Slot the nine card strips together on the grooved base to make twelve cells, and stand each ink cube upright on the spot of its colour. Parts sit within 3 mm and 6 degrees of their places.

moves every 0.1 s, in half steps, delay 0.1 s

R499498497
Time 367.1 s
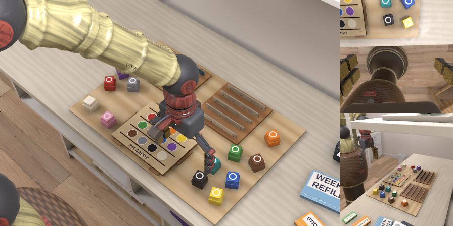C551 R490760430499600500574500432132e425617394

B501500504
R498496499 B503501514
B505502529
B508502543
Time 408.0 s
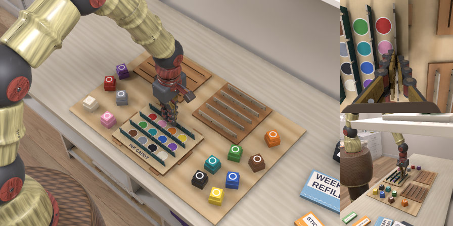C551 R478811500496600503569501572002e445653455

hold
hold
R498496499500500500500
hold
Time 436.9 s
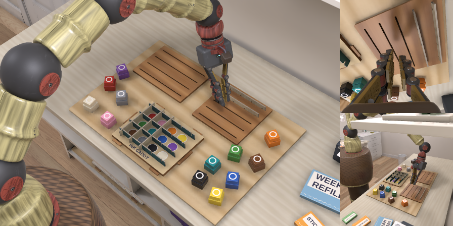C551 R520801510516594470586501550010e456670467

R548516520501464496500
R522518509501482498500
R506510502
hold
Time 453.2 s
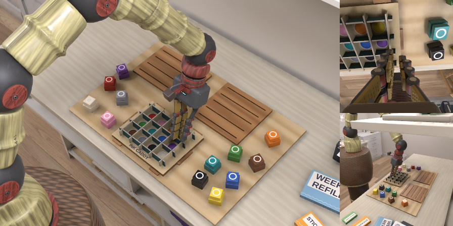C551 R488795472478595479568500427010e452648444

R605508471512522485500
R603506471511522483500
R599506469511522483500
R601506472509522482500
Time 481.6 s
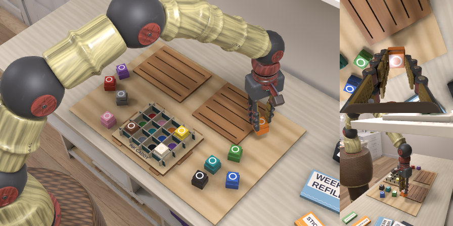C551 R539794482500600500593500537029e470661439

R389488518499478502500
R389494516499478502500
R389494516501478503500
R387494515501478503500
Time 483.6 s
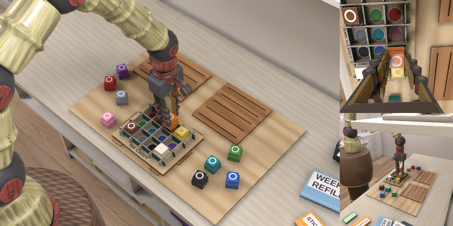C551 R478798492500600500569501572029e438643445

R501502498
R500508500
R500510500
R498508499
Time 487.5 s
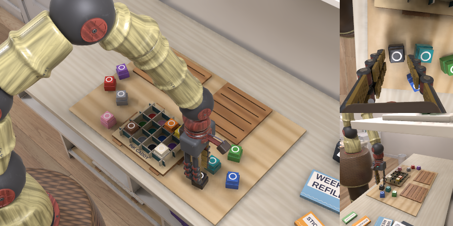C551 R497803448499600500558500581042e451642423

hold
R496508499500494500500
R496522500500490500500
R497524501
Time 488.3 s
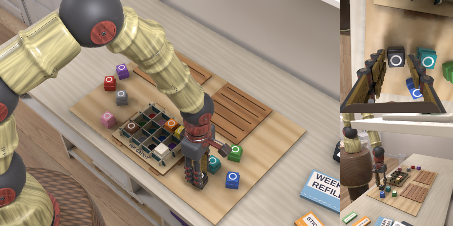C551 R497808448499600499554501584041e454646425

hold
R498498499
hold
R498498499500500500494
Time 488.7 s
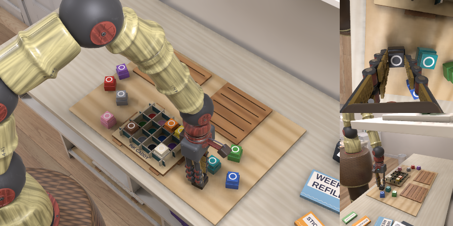C551 R497808448499600499554501584029e454646425

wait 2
R498484499
R495468502
R482444513501502498500
R465430525500504500500
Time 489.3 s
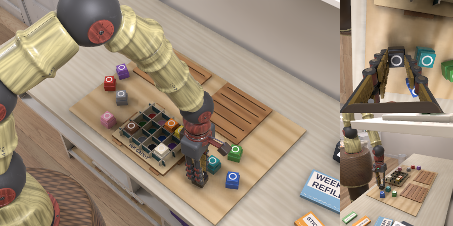C551 R497805448499600500554501584029e453644424

R446434541500508500500
R431452557500510500500
R422472565499512502500
R421484568501512503500
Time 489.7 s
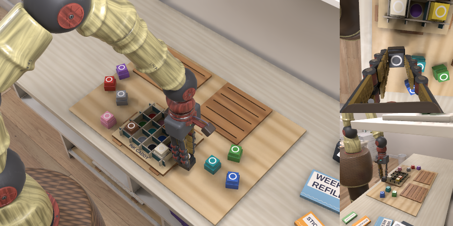C551 R487793456501600499559500581029e440635425

R419492568501512503500
R419496568502512501500
R426508560502512501500
R439520548501510503500
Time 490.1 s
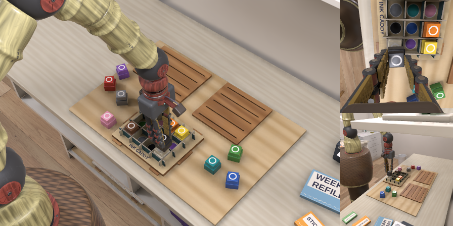C551 R471791471501600498566501575029e431633431

R466528528
R488526508
R499518497
R501506496503500499500
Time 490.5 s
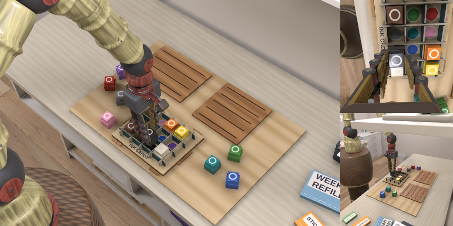C551 R463796478500600498569501573029e430636438

hold
hold
hold
R498498499
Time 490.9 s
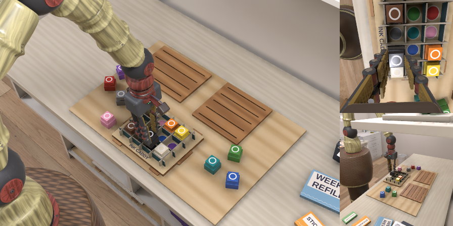C551 R463798477500600500569500573029e430637438

hold
hold
hold
R499498497
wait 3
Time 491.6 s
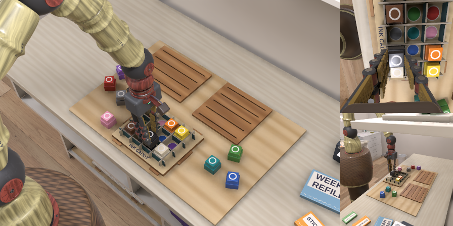C551 R463798477500600499569500573029e431637438

R498498499
R501504498500502500500
R501508496501502503500
R501508496
R499508497
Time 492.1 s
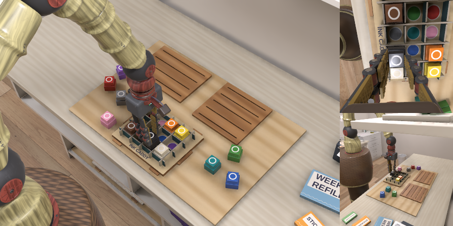C551 R463799477499600500570501572029e432638438

R498510499
R496510499
R499508497
R499508497
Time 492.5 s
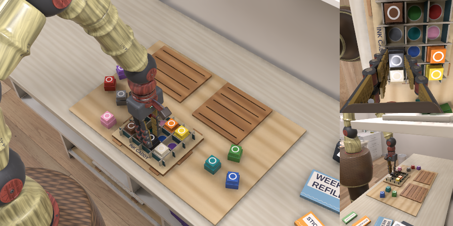C551 R463802477499600500569501572029e433640440

R499508497
R498508499
R498506499500500500510
R498502499500500500507
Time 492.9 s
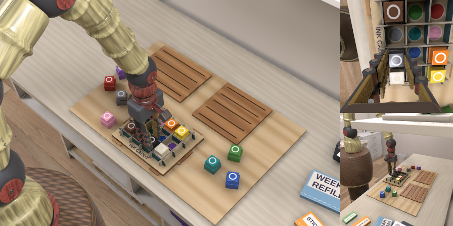C551 R464804477499600500569501572029e434641441

hold
R499498497
hold
hold
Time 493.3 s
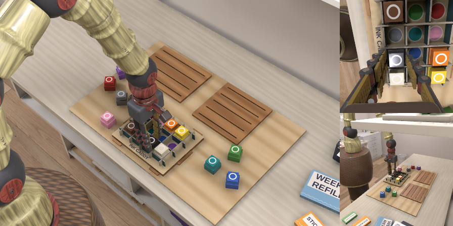C551 R464805477499600500569501572037e434642441

R498496499
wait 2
R498494499
R498482499
R495468502
R475460516
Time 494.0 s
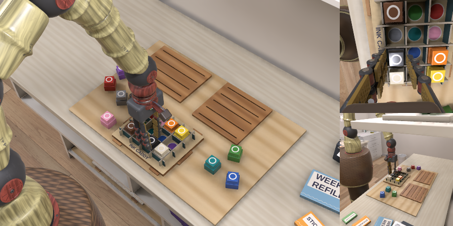C551 R464803478499600500569501572037e434641441

R449464534500500500505
R426480553499498497500
R415498566
R411506571500498500500
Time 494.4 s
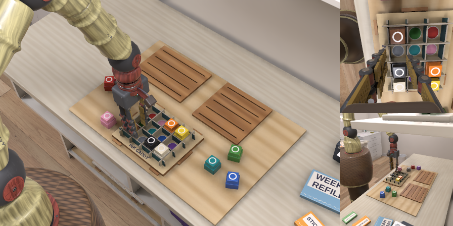C551 R452798486501600499569500572039e426637441

R412508567
R414508564
R422508558
R446512541501498503500
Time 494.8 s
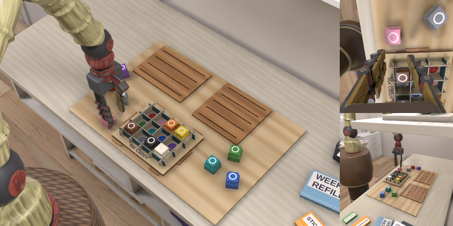C551 R434800500501600499569500573042e416640450

R470514523
R489510507
hold
hold
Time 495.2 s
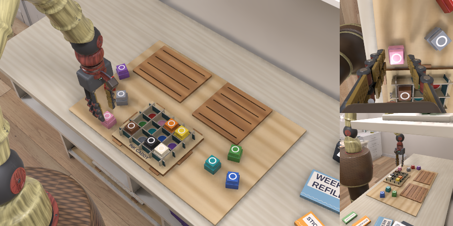C551 R428803505501600498568501573042e413642455

R503496497502500501500
hold
R501500498
R501512498500498500500
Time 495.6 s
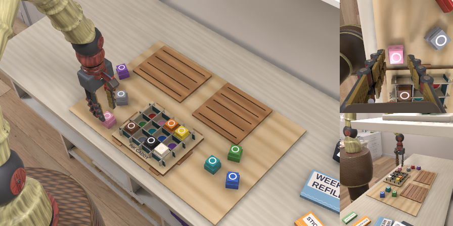C551 R429803505500600499568500573042e413642455

R503524497502496501500
R503524497
R501516496
R501506496
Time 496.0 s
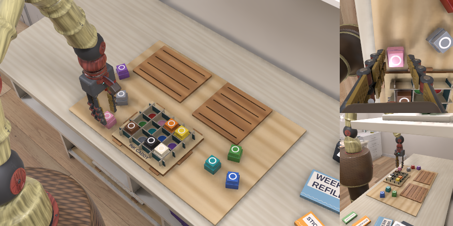C551 R429807505500600500567500575042e414645457

hold
hold
R501498498500500500482
hold
hold
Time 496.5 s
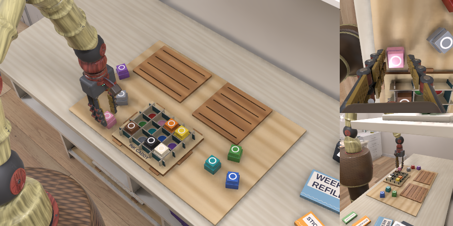C551 R429808505500600500567500575042e414646458

hold
hold
hold
hold
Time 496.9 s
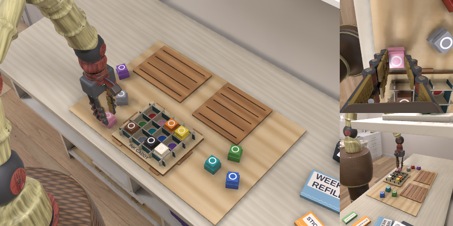C551 R429808505500600500567500575030e414646458

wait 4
R501498498
hold
hold
R503482497
R508464497
R525440497
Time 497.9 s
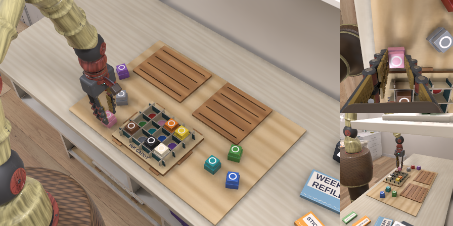C551 R429806505500600500567500575029e414645457

R548430492
R576440490500502500500
R597462486498504499500
R610482486
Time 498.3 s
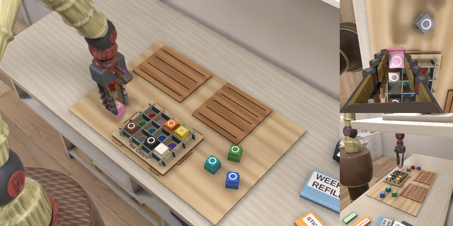C551 R441794503499600500567500574029e417638450

R612494487498502499500
R608504485499502497500
R597508486499504497500
R564514488
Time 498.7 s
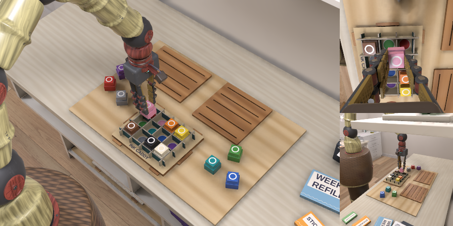C551 R464794501499600499569501573029e429640448

R533518493
R510514497
hold
R496498499
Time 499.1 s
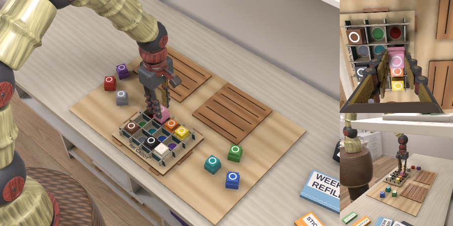C551 R471797500500600499569501572029e434644449

R496498499
hold
hold
hold
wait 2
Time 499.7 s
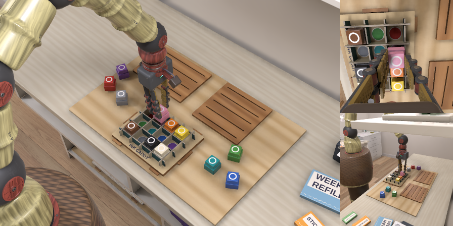C551 R470797500500600499569501572029e434644449

R496496499
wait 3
R497504497
R497510497
R499518497502500501500
R499522497
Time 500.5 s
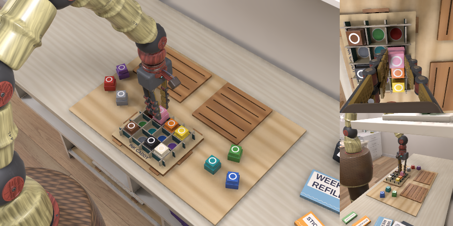C551 R470799500500600499569501572029e435644450

R499522497
R500518500
R498512499
R499506497501500498510
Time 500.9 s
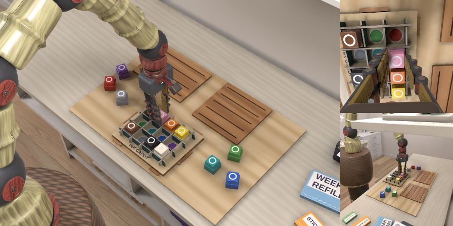C551 R470804500499600500569501572029e436648452

R499500497501500498507
hold
R496498499
hold
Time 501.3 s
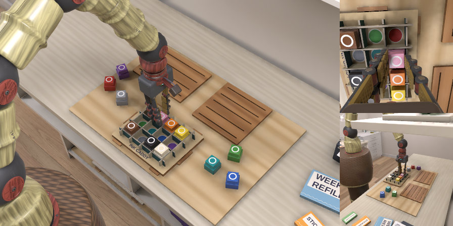C551 R470805500500600500569500572030e437648452

hold
hold
hold
R499480497
